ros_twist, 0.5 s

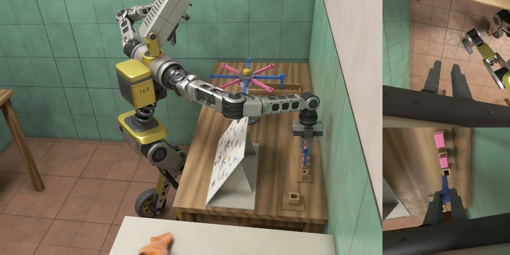R 323 -680 149, -13 -16 -98, 76 -66 0, 15. L 304 276 316, 0 0 -100, -73 -69 0, 20. Base. Camera -673 -1497 1165, 41 71 -58, 83 -55 -8

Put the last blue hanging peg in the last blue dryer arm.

right_twist: {linear: {x: 0.029, y: 0.187, z: 0.164}, angular: {x: 0.00, y: 0.01, z: 0.52}}
right_gripper: {position: 0.000}
left_twist: {linear: {x: 0.000, y: 0.000, z: 0.000}, angular: {x: 0.00, y: 0.00, z: 0.00}}
left_gripper: {position: 0.020}
cmd_vel: {linear: {x: 0.000, y: 0.000}, angular: {z: 0.000}}
